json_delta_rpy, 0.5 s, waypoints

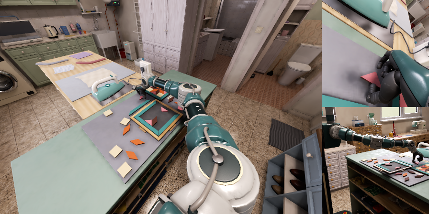R 683 -476 22, -1 0 -100, 99 -13 -1, 25, tips 16 19 107, 16 74 108, 6 44 74, -10 40 66, -22 39 60. Base. Head -48 44. Camera 109 -67 574, 48 -54 -70, -75 -66 0

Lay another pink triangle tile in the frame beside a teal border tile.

{"arm": {"position": {"x": -0.6, "y": -0.2, "z": -7.6}, "grip": 0.21, "thumb": {"thumb_x": 1.0, "thumb_y": 5.0, "thumb_z": 0.0}, "index": {"index_x": 1.0, "index_y": -4.5, "index_z": 0.0}, "middle": {"middle_x": 0.9, "middle_y": 0.0, "middle_z": -0.1}, "ring": {"ring_x": -0.2, "ring_y": 0.1, "ring_z": 0.2}, "little": {"little_x": 0.3, "little_y": -0.2, "little_z": 0.3}}, "base": {"forward": 0.0, "left": -0.2, "turn_left": 0.0}}
